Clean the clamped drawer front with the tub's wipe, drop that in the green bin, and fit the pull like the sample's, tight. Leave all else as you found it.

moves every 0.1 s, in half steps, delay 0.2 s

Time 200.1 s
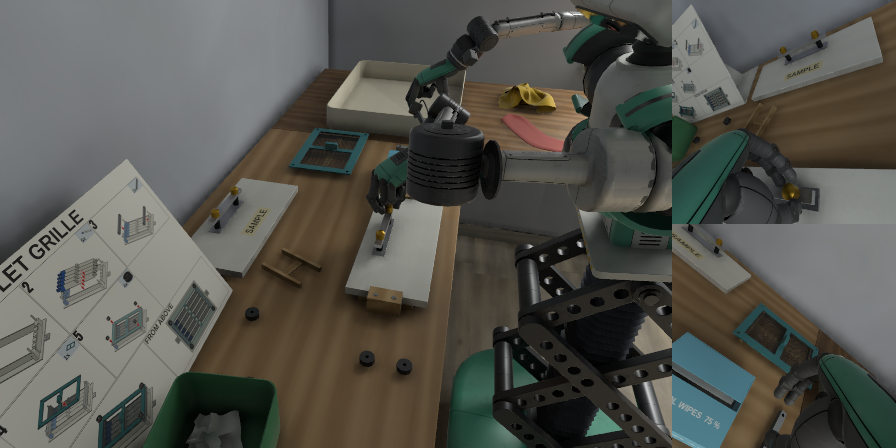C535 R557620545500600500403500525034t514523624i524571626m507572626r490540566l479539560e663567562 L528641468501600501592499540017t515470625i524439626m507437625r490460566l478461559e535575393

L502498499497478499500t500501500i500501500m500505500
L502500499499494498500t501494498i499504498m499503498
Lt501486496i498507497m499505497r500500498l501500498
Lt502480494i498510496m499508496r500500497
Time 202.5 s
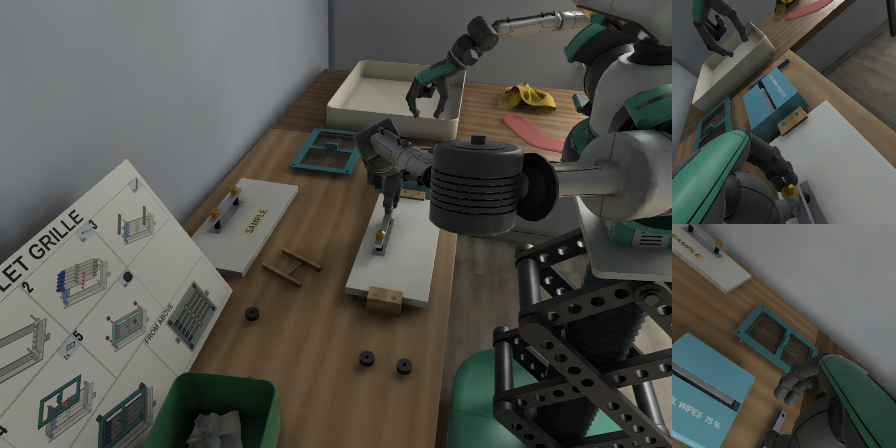C535 R557620545500600500403500525034t514523624i524571626m507572626r490540566l479539560e664567562 L528641468501600500466500406009t515467624i524443625m506442625r490457556l478458551e538568368

L501496502500616500500t500481493
L501498502500616500500e495512613
L501496502500616500500
L501496502500616500500e512496612
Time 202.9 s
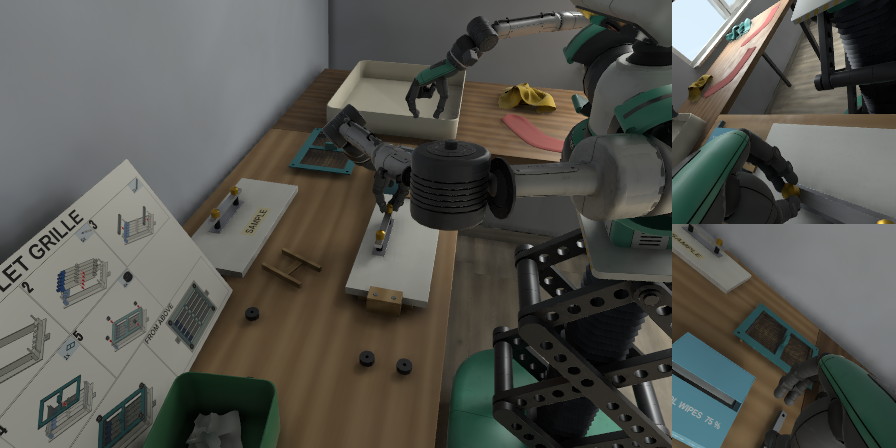C535 R557620545500600500403500525034t514523624i524571626m507572626r490540566l479539560e663567562 L528641467501600500409501458009t515467624i524443625m506442625r490457556l478458551e535577383

L501498502498616501500
L501498502499616503500e520488588
L503498501499616503500
L503498501497608502500t499490497i499506498m500504499
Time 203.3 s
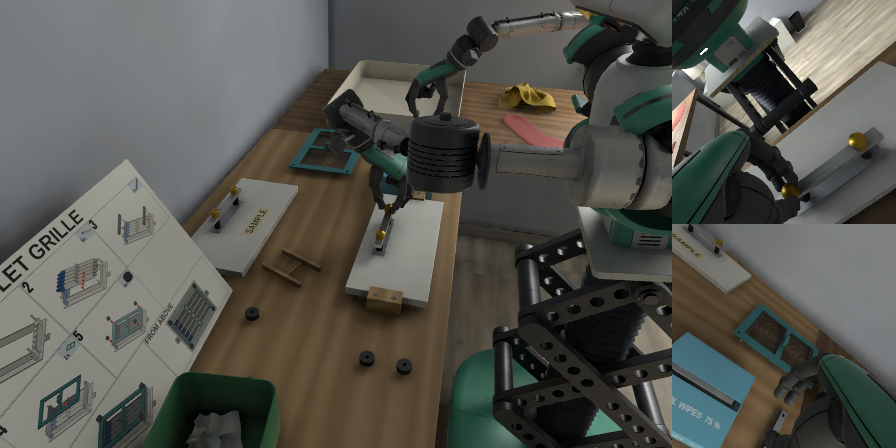C535 R557620545500600500403500525034t514523624i524571626m507572626r490540566l479539560e663567562 L528641468501600501408501539009t515466624i524443626m506442625r490457556l478458551e537577404

L503498501497588502500t500499500i500501500m500501500
L503496501498560501500t500501500i500499500m500499500
L502498499499530503500t500501500i499499500m500498500
Lt499501500i499499500m500497500
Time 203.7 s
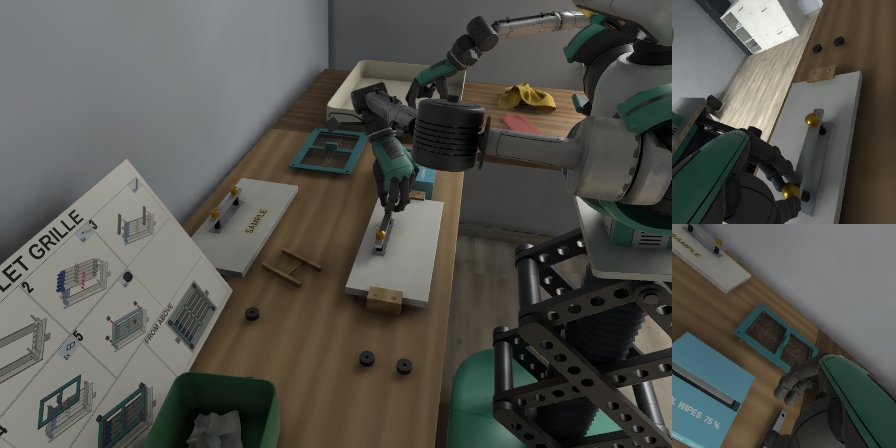C535 R557620546500600500403500525034t514523624i524571626m507572626r490540566l479539560e663567562 L528641468502600501454500589011t516468625i524442626m506441625r490457556l478458551e540575414

Lt500502500i500498500m500497500
L500498500t499508499i500490499m500492500r500501502l500501501
Lt499509499i500489499m500492500r500502506l501502505
Lt500505500i500492500r500501504l500501504
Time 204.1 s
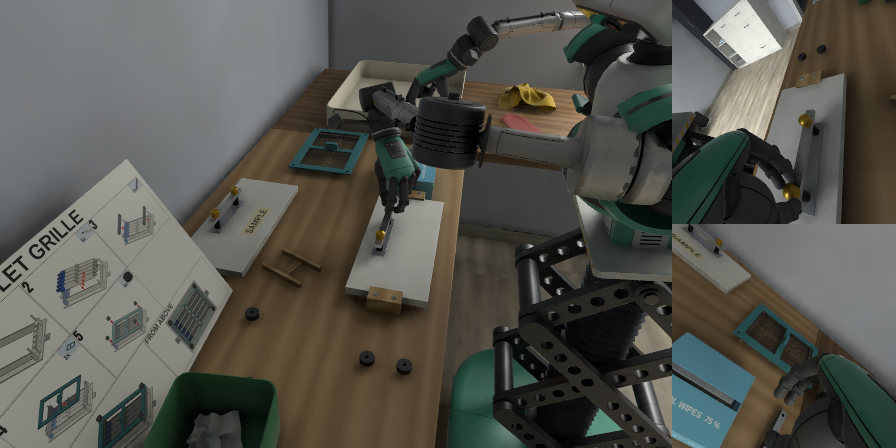C535 R557620546500600500403500525034t514523624i524571626m507572626r490540566l479539560e664567562 L528641468501600501461500592017t516470625i524439626m506438625r490457556l478458551e540574415

Lm500497500r500503504l500501503
L500500500500488500500r500502504l500500502
L500500500500464500500i500501500
L500500500500436500500l501500502
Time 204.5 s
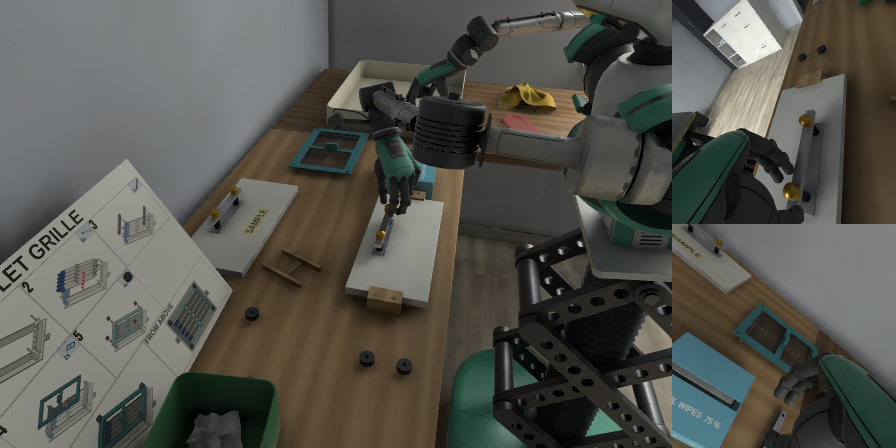C535 R557620545500600500403500525034t514523624i524571626m507572626r490540566l479539560e664567562 L528641468501600500461500592032t515477624i524429626m506430625r490460562l478460555e540574415

L500498500499410498500r500500502e491514473
L499498498499392498500l500500502
L499500498500386500500r500499501l500500502e480512432
L499498498500386500500
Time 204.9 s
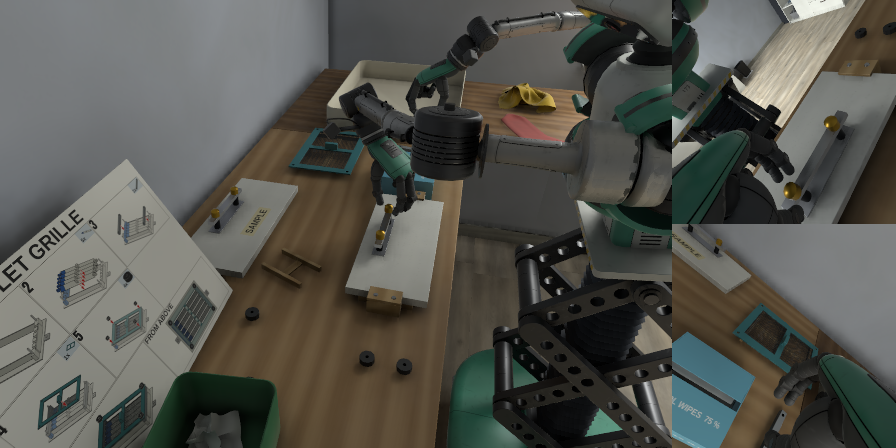C535 R557620546500600500403500525034t514523624i524571626m507572626r490540566l479539560e663567562 L528641468501600500420501560032t515477624i524430626m506430625r490460565l479461558e539577412

L502498499502386499500e484504400
L502500499502386499500
L499498498500386500500e497496387
L501498497500386500500
